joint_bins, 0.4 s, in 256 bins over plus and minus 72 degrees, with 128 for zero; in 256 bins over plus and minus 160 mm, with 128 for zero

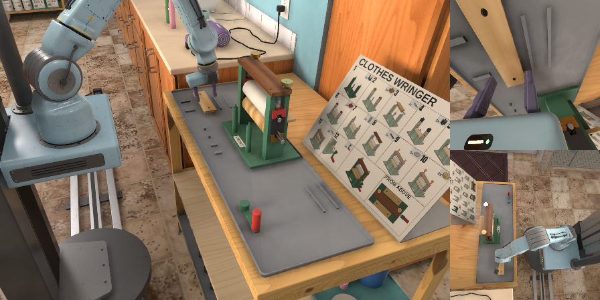R joints -21 41 -6 116 1 16 99, 527 129 59, 16 0 -99, 99 -1 16, 50. Torso joints 521. Base. Camera 176 -967 644, 28 76 -58, 94 -34 1

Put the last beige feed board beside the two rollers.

128 130 128 128 129 126 128 178 128 128 128 128
